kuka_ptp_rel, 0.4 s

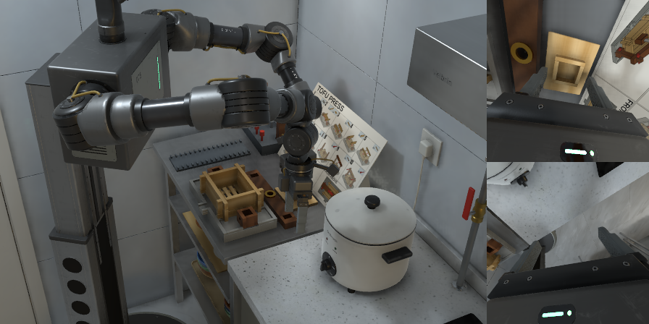R joints 107 5 -122 90 -74 14 150, 541 -143 294, 1 -24 -97, 36 -91 22, 110. L joints 76 36 -119 86 -52 -9 -94, 493 321 53, 0 0 -100, 80 59 0, 76. Torso joints 922. Base. Camera 672 -1393 1316, -17 81 -56, 98 21 0

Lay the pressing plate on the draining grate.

R: PTP_REL {A1 0.00, A2 0.02, A3 0.01, A4 0.08, A5 0.00, A6 -0.04, A7 0.06}
L: PTP_REL {A1 -3.04, A2 -1.22, A3 -0.25, A4 -4.01, A5 2.97, A6 0.32, A7 -2.28}
